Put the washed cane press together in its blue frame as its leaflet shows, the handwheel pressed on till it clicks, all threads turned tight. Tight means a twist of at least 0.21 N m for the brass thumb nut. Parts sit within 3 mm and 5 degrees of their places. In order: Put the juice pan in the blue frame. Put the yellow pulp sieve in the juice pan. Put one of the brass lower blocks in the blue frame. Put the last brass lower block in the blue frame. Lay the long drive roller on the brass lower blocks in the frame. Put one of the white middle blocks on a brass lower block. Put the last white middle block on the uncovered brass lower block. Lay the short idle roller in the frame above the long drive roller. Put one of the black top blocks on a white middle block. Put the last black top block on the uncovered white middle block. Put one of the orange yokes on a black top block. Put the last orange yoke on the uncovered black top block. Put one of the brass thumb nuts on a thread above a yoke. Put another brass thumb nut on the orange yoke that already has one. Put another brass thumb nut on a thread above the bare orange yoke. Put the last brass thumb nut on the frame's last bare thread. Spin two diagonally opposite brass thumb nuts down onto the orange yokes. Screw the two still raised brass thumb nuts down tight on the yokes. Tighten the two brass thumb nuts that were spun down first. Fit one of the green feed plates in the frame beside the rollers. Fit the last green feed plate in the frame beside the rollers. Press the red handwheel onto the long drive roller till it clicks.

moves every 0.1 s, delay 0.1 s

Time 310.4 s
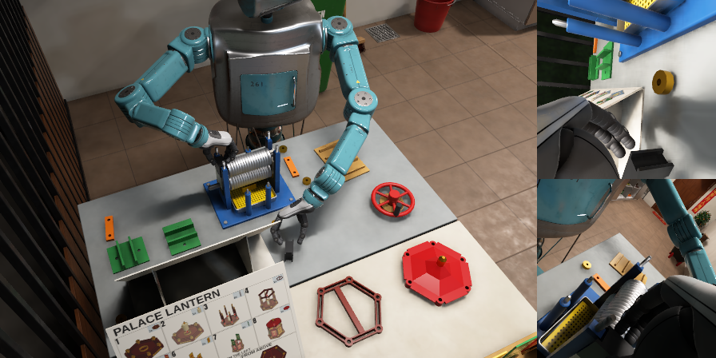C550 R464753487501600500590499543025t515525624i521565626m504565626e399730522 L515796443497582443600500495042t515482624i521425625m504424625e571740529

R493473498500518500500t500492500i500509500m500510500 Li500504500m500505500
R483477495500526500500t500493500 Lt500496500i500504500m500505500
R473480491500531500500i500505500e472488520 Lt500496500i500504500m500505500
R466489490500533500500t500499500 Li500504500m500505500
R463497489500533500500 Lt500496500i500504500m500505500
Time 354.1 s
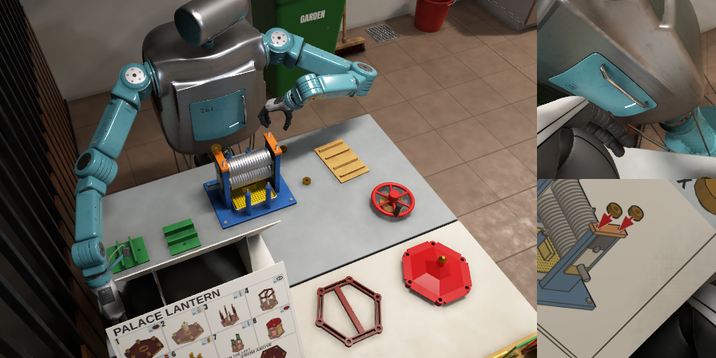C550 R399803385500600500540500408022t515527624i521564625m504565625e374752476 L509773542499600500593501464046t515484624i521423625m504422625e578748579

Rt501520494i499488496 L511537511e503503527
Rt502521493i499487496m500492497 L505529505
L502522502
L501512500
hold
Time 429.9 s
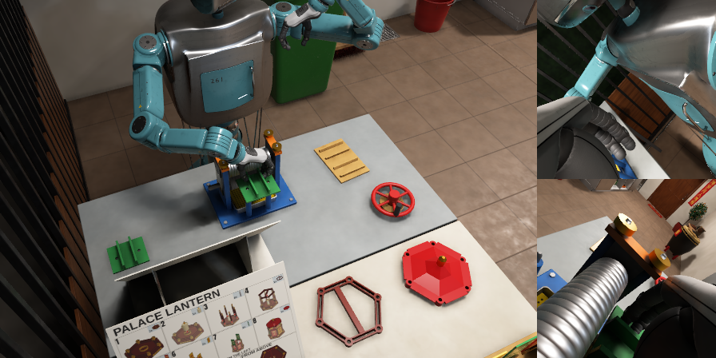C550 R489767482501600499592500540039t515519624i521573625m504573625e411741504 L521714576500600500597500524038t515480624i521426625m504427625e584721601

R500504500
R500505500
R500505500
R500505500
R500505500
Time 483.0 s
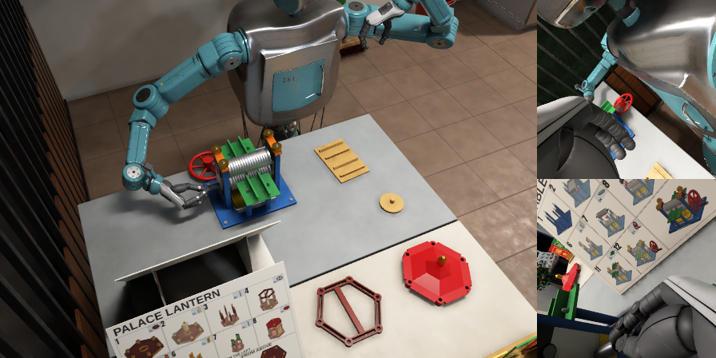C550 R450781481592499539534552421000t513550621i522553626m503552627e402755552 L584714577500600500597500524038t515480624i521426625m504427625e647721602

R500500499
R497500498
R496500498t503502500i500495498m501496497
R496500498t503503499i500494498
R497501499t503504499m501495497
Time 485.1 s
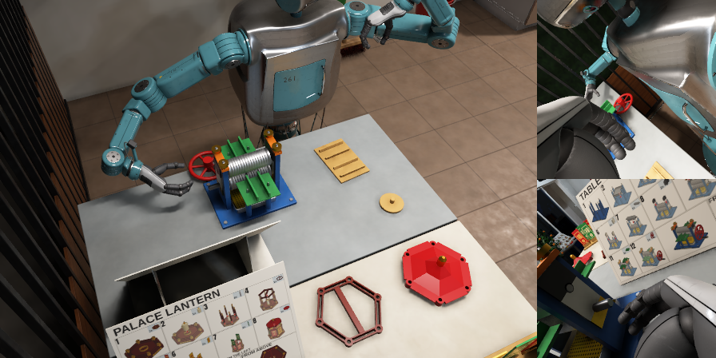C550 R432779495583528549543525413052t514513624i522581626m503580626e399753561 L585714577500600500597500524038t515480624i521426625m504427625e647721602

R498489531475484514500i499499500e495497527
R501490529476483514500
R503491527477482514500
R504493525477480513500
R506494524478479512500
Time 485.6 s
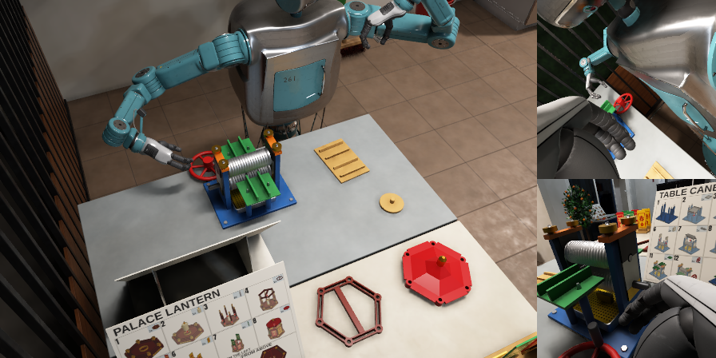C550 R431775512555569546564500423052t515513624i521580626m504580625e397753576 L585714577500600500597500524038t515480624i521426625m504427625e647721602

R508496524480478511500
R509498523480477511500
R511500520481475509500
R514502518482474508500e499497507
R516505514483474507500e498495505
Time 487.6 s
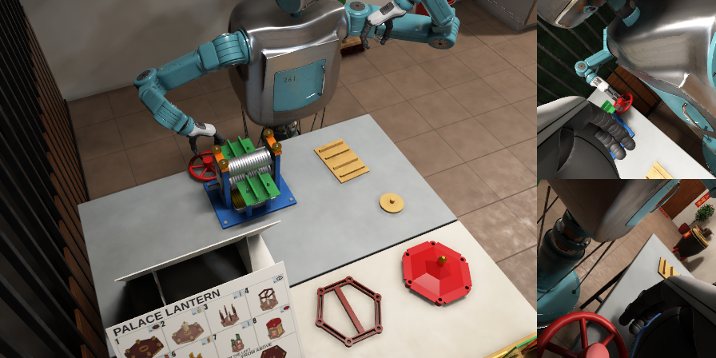C550 R447784526501600496592501539052t515513624i521580626m504580625e398755575 L585714577500600500597500524038t515480624i521426625m504427625e647721602

R499525499
R500522500
R500518500t500501500i500498500m500499500e500500503
R500511500t500505500i500495500m500495500
R500504500i500495500
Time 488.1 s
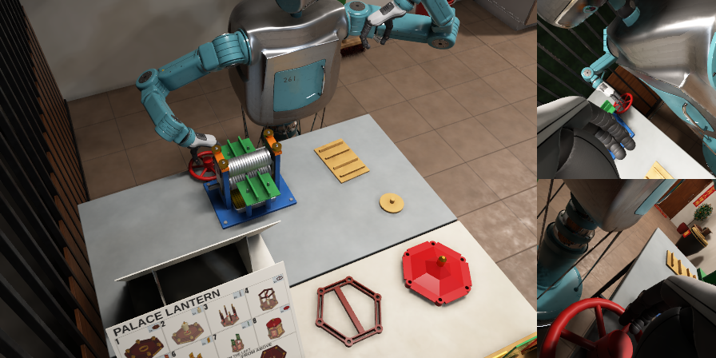C550 R447796525502600497592500539052t515513624i521579626m504580625e398757578 L585714577500600500597500524038t515480624i521426625m504427625e647721602

Rt500505500i500494500m500495500
Rt500504500i500494500m500495500
Rt500504500i500494500m500495500
Rt500504500i500493500m500495500
Rt500504500i500493500m500495500
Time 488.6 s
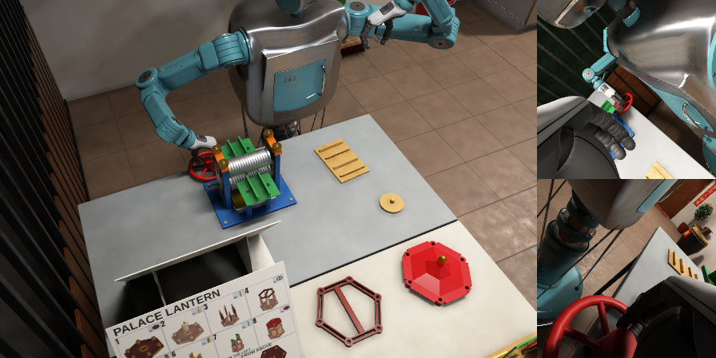C550 R447797525502600496592500539037t515520624i521571626m504572625e398757578 L585714577500600500597500524038t515480624i521426625m504427625e647721602

Rt500504500i500493500m500495500
Rt500499500i500499499m500495500
Rt500499500m500494500
Rm500494500
Rt501511498i500491498m500497499
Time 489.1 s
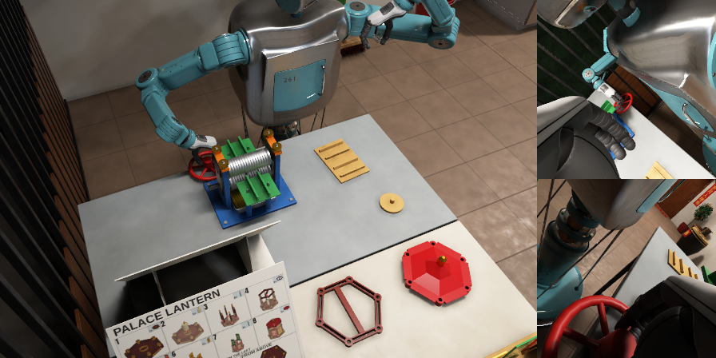C550 R447797525502600496592500539031t515521625i521567626m504566626e398757578 L585714577500600500597500524038t515480624i521426625m504427625e647721602

Rt502526493i499483495m501494496
Rt502527492i499483495m501494496
Rt503529491i499481494m501492496
Rt503530490i499480493m500491496
Ri499479492m500490496
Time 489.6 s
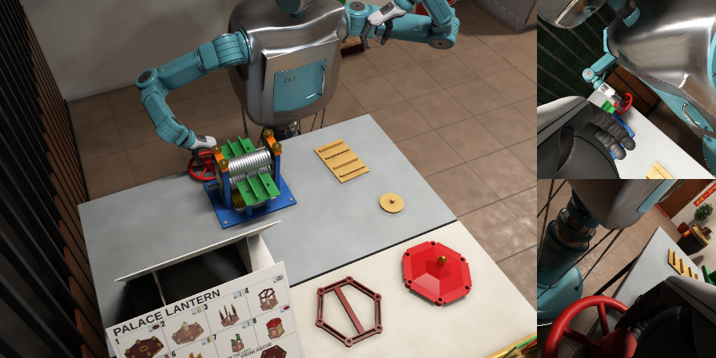C550 R447797525502600496592500539026t515524624i521565625m504565625e398757578 L585714577500600500597500524038t515480624i521426625m504427625e647721602

Rt503531490
Rt503532489i498478492
R500493500m501490496
R500484500501501500500t504533488i499477491
R497482499502507500500t504535486i500475490m501489495
R493486498504514500500t504538485i499473489m501488495
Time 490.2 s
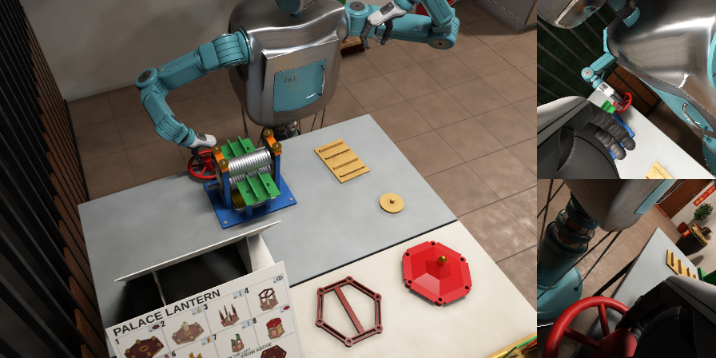C550 R447794525501600497593500538026t515524624i521565625m503564625e398757577 L585714577500600500597500524038t515480624i521426625m504427625e647721602

R490490497506519500500t505539483i496473488m501487494
R489492495507521499500t506538484
R490494493508521498500t508538484
R490495492508520498500
R490495491509520497500
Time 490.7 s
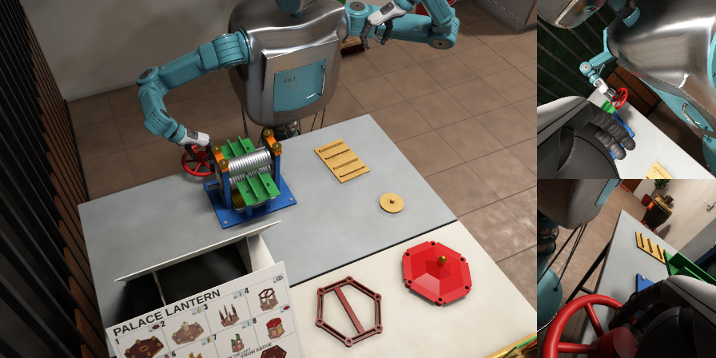C550 R442789523503600508600496506023t511525624i529562625m504564625e398758581 L585714577500600500597500524038t515480624i521426625m504427625e647721602

R490495490509520496500t511538484i490475488
R491495489509519496500
R491496488510519495500
R491496488510519494500t511538484i492473487
R491497487510518494500
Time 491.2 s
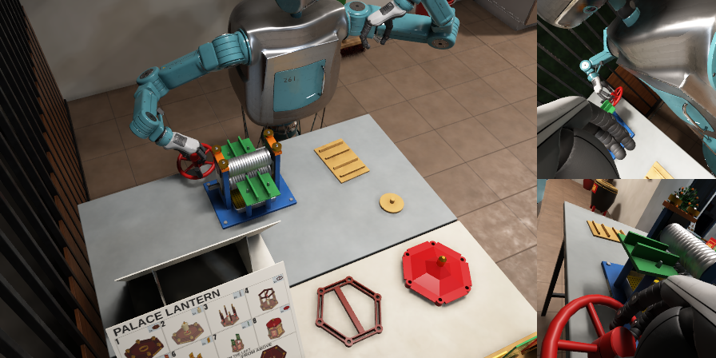C550 R437786518516596522595491469023t513525624i528563625m504564625e399758580 L585714577500600500597500524038t515480624i521426625m504427625e647721602

R491497487510517493500t511539483e498496497
R492497486511517492500
R492498486511517492500i500472488m501490496
R492499485511516491500t501540483
R492499485512515490500
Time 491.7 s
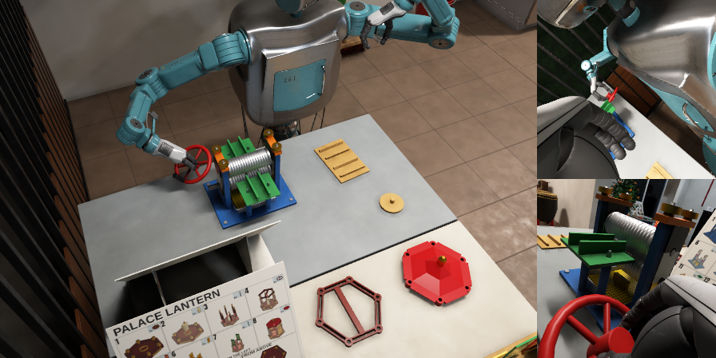C550 R434785511537587532578489439024t523524624i519565625m504561624e398757578 L585714577500600500597500524038t515480624i521426625m504427625e647721602

R492499484512515489500t497539483i502473488m501493497
R493499483512515489500
R493499483512514488500t496539483
R493499482513512488500
R494500480513511487500i496472487m501489496
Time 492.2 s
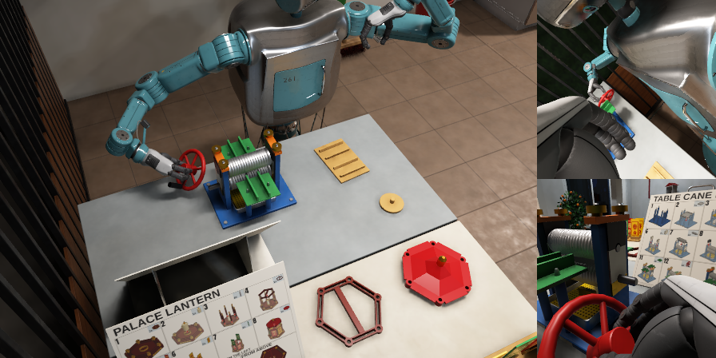C550 R431784503563569536556492418025t519524624i524564626m504563625e399758573 L585714577500600500597500524038t515480624i521426625m504427625e647721602

R495500478513511487500
R496501477514510486500
R498501476515508486500
R500501474515506486500
R503501472516505486500
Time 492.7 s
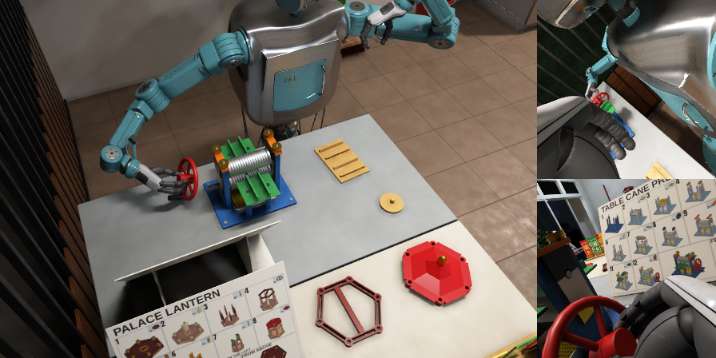C550 R429783491584540537540503408025t513525624i523564625m505565625e401758562 L585714577500600500597500524038t515480624i521426625m504427625e647721602

R506500470517504487500t507538484m500486494
R513499473516502488500
R520498478515501489500
R522498487512500492500
R519497496508500495500
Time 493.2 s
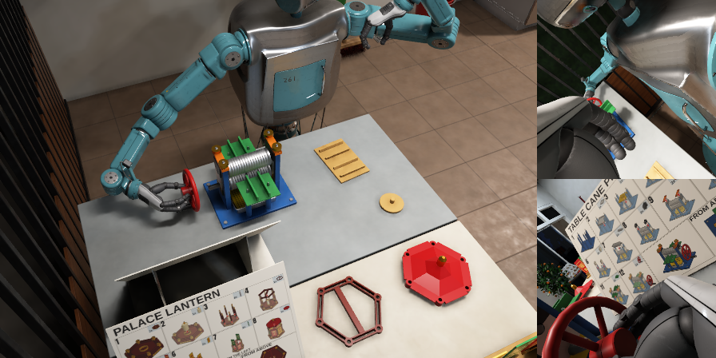C550 R435782477591507540538521410025t514525624i523564625m504565625e410760543 L585714577500600500597500524038t515480624i521426625m504427625e647721602

R512498501504501497500
R505499501t508538484m501487495
R501499500500500500500
hold
hold
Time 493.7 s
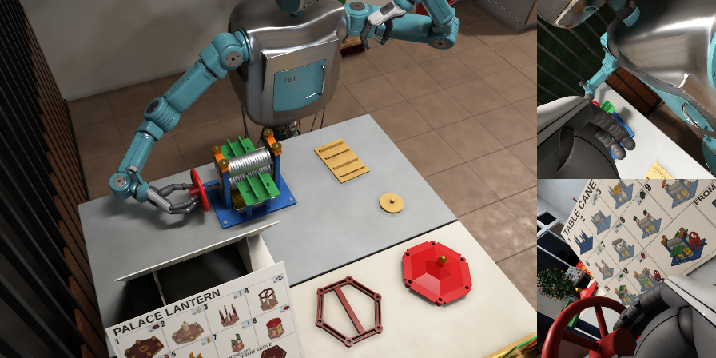C550 R440781476592500540539526412025t515525624i523564625m505565625e411762544 L585714577500600500597500524038t515480624i521426625m504427625e647721602

R501499501502501501500
R503499501505503504500e489494511
R505499501505503504500
R505499502
R504500502
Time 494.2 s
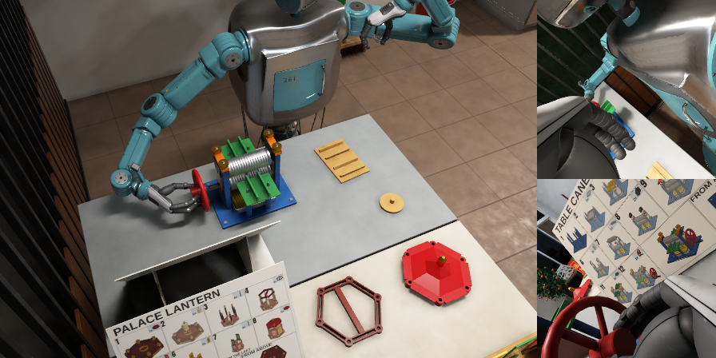C550 R442781477593502538535532412025t515525624i523564625m505565625e408760548 L585714577500600500597500524038t515480624i521426625m504427625e647721602

R503500502
R503499502
R504499501
R504499501
R505500502
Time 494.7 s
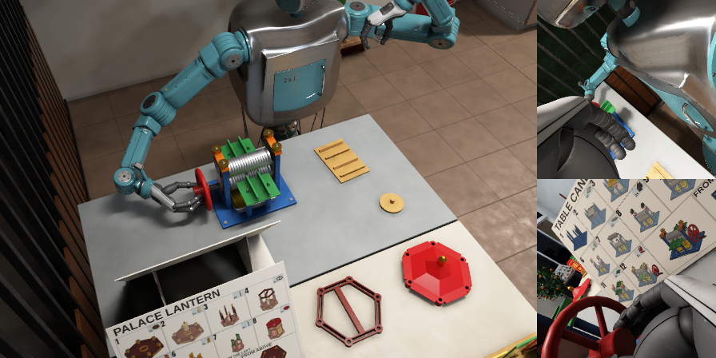C550 R444781477593502537535533412025t515525624i523564625m505565625e407760549 L585714577500600500597500524038t515480624i521426625m504427625e647721602

R505500503t508538484i497471487
R505499503
R505499503
R505499503i498471486m500489496
R504499502
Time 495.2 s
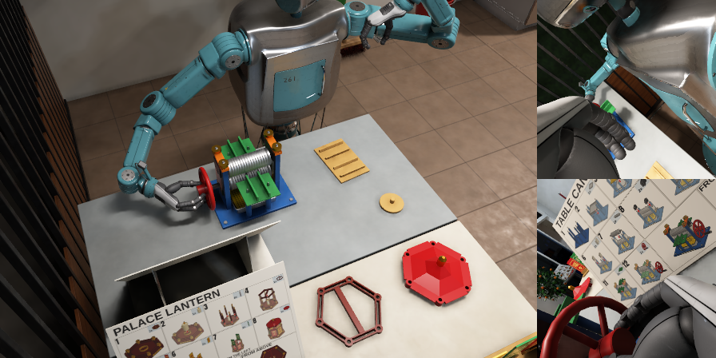C550 R446781479593502537534533412025t518524624i522565626m505564624e406761552 L585714577500600500597500524038t515480624i521426625m504427625e647721602

hold
Rt503539484
hold
hold
R502499501
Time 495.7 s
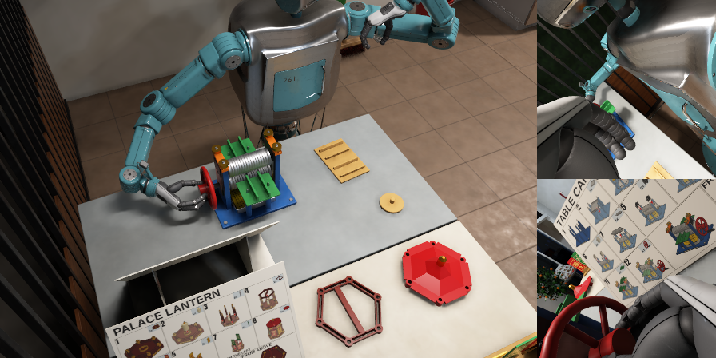C550 R447781479593502537535533412025t518524624i521565625m504563624e406761552 L585714577500600500597500524038t515480624i521426625m504427625e647721602

R505499502
R507500503
R507500503
R507499503
R509499504t503538484
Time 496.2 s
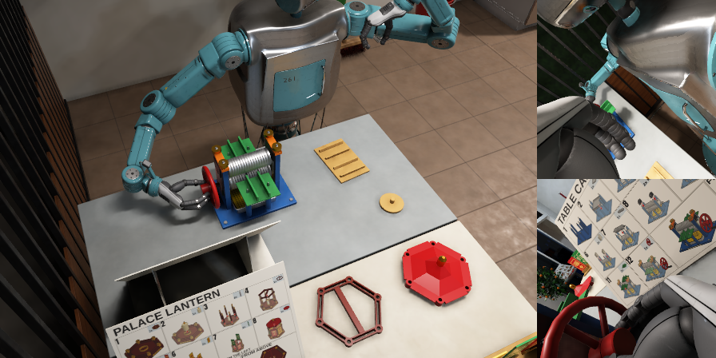C550 R449781480593502537534533412025t517524624i521565625m504564624e406762554 L585714577500600500597500524038t515480624i521426625m504427625e647721602

R511499505
R513499506t503539483i499473488m501488495
R514499507
hold
R509499505
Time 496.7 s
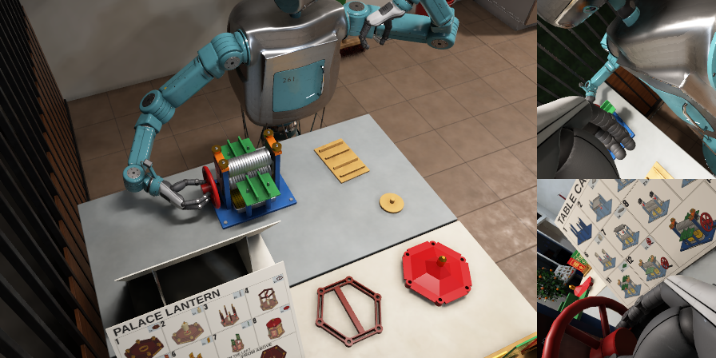C550 R450781480593502536534533412025t517525624i520565625m503564624e405762555 L584714577500600500597500524038t515480624i521426625m504427625e647721602

R505500503
R501500501
R498500500
R496500499
R495500498
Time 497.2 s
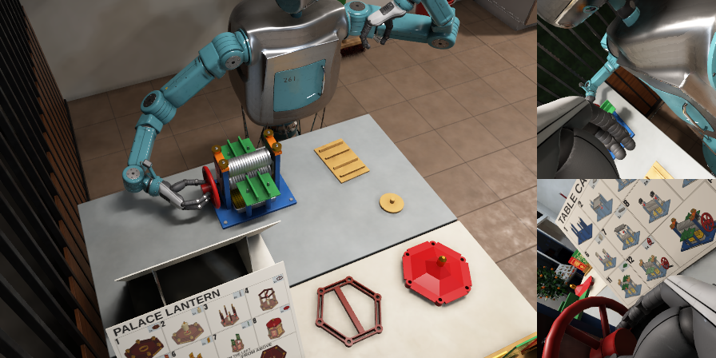C550 R449781480593502537535533412025t517525624i519565625m503564624e406762554 L585714577500600500597500524038t515480624i521426625m504427625e647721602

R494500498
R495500498
R497500499
R500500500e497496500
R500500501e497496501
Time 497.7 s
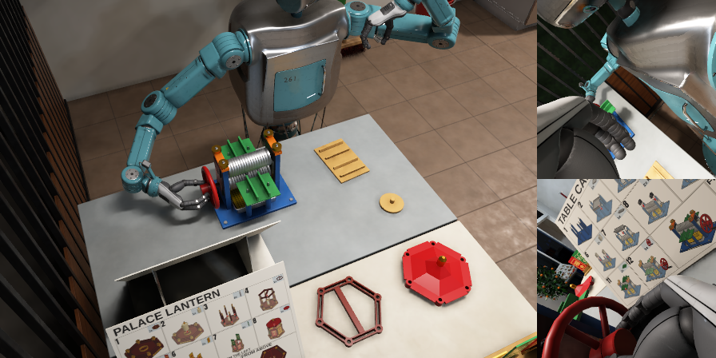C550 R449781480593502537535533412025t517525624i519565625m503564624e406762553 L585714577500600500597500524038t515480624i521426625m504427625e647721602

Re499499500
hold
hold
R500500500497500499500
R500500500494500497500
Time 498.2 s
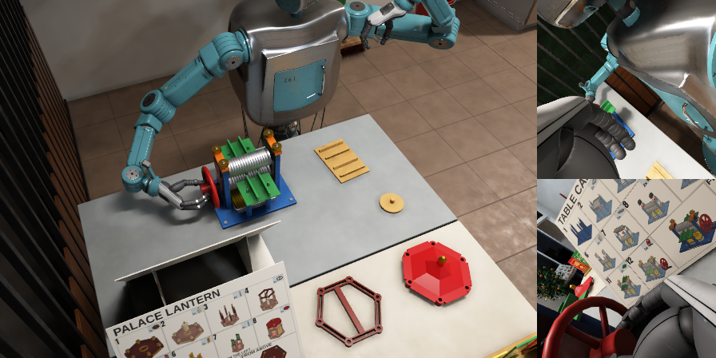C550 R449781480593502537535533412025t517525624i519565625m503564624e406761553 L585714577500600500597500524038t515480624i521426625m504427625e647721602

R499500501492500497500
R500500501492500497500
hold
hold
R500500500
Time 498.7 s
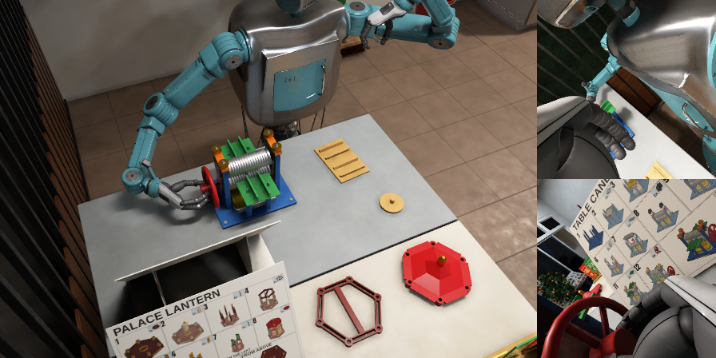C550 R449781480593501537536521409025t517525624i519565625m503564624e408765554 L585714577500600500597500524038t515480624i521426625m504427625e647721602

hold
Rt501530490i501479493m501491497
Rt500511498i500493498m500497499
Rt500499500i499501500m500501500
Rt500499500i499501500m500501500
Rt500499500i499502500m500502500
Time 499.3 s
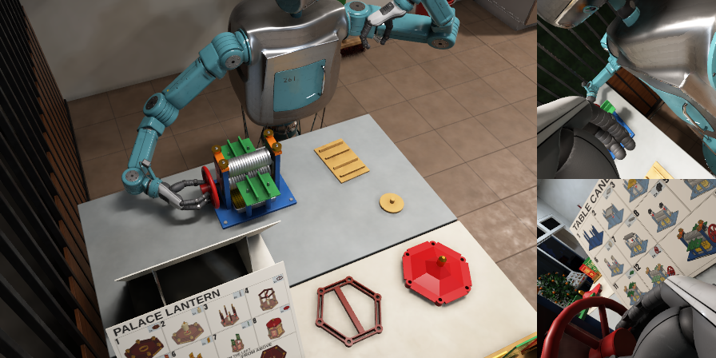C550 R449781480593501537536521409029t517522624i520567626m503565625e408765553 L585714577500600500597500524038t515480624i521426625m504427625e647721602

Rt500498500i500502500m500502500
Rt500495500i499505500m500506500
Rt499491499i500511499m501513500
Rt498494500i501509500m501510500
Rt498497500
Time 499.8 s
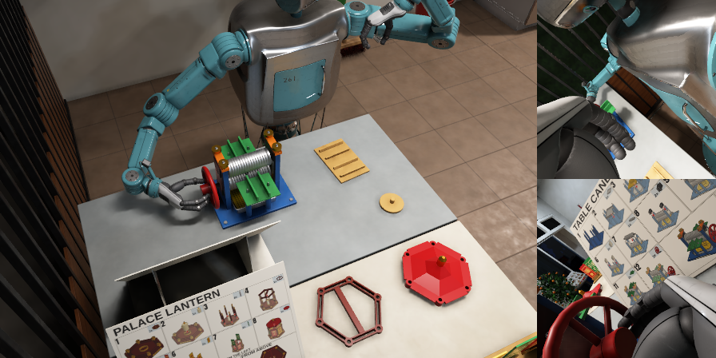C550 R449781480593501537536521409047t517515624i520576625m503577625e408765553 L585714577500600500597500524038t515480624i521426625m504427625e647721602

R498500499
R489500496t499501500i501500500
R479498492t500499500i501502500m500503500
R471487492t500493500i501508500m500508500
R467473495t500487500i500513500m500513500
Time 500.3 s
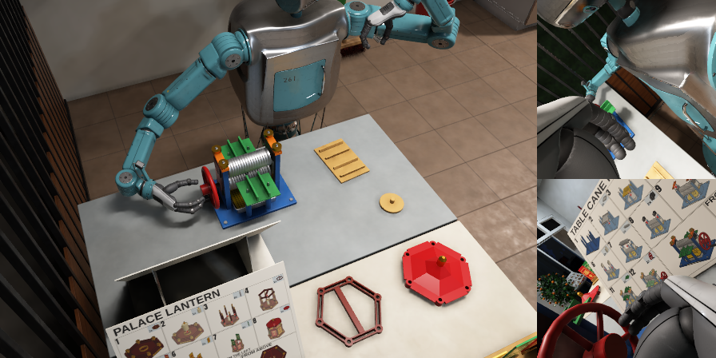C550 R443781478593501537536521409050t515515624i521579626m504579625e408764550 L585714577500600500597500524038t515480624i521426625m504427625e647721602

R471457505t500483500i500517500m500517500
R477447514t500484500i500515499m500515500e482482515
R483442520t500490500
R486441523i500504500
R490441526500499499500
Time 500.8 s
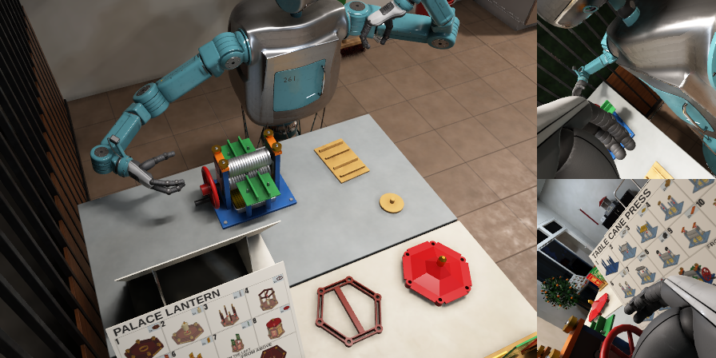C550 R430755483593502536535521409090t515494624i521599625m504599625e402754553 L585714577500600500597500524038t515480624i521426625m504427625e647721602

R492441527
R493443528
R494446528
R495454527
R496465525e497497508
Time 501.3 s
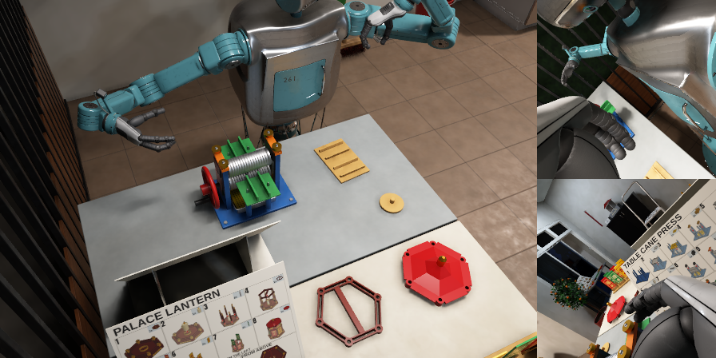C550 R426726498593502537536521409091t515494624i521600626m504600625e397750563 L585714577500600500597500524038t515480624i521426625m504427625e647721602

R498482519e498500509
R499496513
R499501507
hold
R500501500
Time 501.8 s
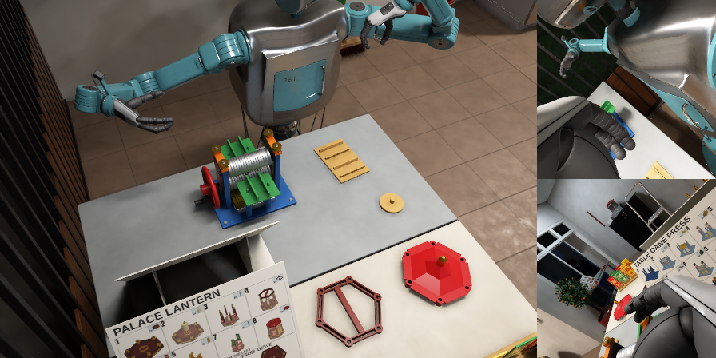C550 R425719505593501537536521409091t515494624i521600626m504600625e397751566 L585714577500600500597500524038t515480624i521426625m504427625e647721602

hold
hold
hold
hold
hold
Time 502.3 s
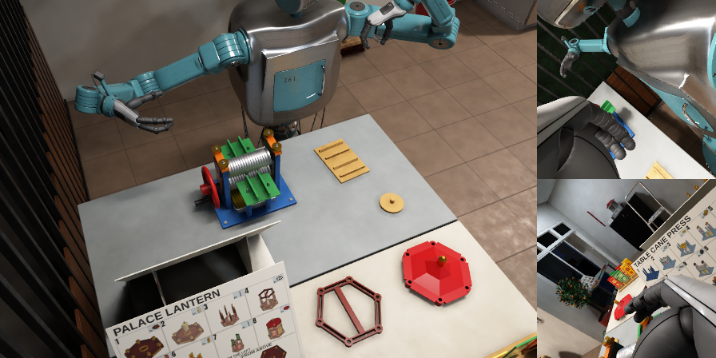C550 R425719505593501537536521409091t515494624i521600626m504600625e397751566 L585714577500600500597500524038t515480624i521426625m504427625e647721602

hold
hold
hold
hold
hold
